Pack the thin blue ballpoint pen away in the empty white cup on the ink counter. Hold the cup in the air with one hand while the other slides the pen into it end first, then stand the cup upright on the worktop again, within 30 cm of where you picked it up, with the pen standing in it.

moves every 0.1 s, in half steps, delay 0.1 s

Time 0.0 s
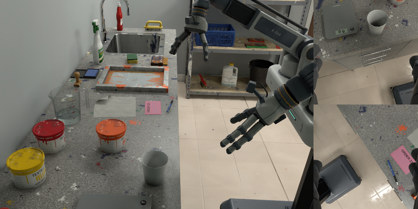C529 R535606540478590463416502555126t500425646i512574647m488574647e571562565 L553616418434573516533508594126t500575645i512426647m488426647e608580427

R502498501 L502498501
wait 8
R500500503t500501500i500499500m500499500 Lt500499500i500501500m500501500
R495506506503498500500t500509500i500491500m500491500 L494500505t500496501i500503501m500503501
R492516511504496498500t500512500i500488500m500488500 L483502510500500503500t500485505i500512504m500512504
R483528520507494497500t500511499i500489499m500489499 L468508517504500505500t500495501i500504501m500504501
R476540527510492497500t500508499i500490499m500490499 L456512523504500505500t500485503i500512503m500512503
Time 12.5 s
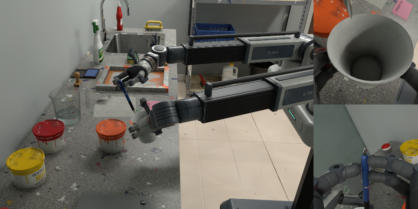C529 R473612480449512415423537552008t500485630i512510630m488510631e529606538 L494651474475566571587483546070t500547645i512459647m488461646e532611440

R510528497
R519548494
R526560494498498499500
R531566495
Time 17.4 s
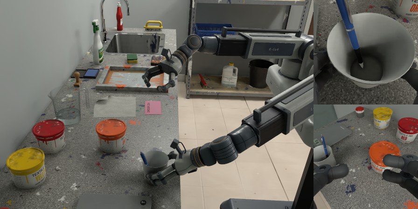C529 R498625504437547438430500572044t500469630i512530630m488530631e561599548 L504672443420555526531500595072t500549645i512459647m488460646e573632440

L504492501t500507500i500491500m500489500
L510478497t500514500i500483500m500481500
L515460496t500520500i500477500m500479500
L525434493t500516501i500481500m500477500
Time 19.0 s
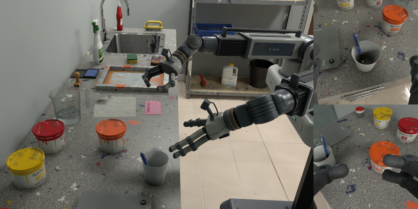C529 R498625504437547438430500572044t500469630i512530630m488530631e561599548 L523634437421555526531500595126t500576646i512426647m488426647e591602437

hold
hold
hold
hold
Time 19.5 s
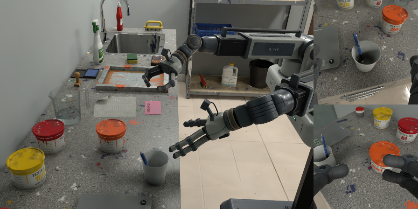C529 R498625504437547438430500572044t500469630i512530630m488530631e561599548 L523634437420555526531500595126t500576646i512426647m488426647e591602437

done
